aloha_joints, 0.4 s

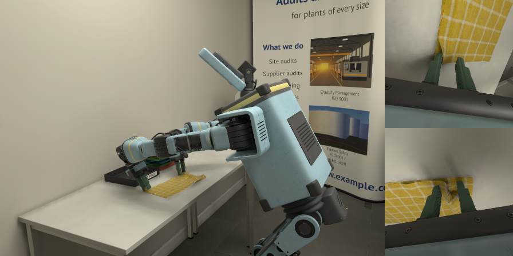R joints 102 20 -85 70 90 -89 52, 551 -104 20, -23 10 -97, -7 -99 -9, 29. L joints 106 5 -93 24 102 -103 -79, 586 167 23, -48 -7 -87, -87 15 46, 25. Torso joints 393. Base. Camera -406 1386 616, 50 -85 -19, -87 -50 -4
[1.850, 0.090, -1.626, 0.416, 1.788, -1.800, -1.372, 0.23, 1.779, 0.352, -1.475, 1.218, 1.566, -1.548, 0.906, 0.26, 0.393, 0.000, 0.000, 0.000]

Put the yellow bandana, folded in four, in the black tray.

[1.871, 0.220, -1.604, 0.687, 1.765, -1.686, -1.238, 0.27, 1.787, 0.367, -1.468, 1.233, 1.572, -1.561, 0.906, 0.36, 0.393, 0.000, 0.000, 0.000]
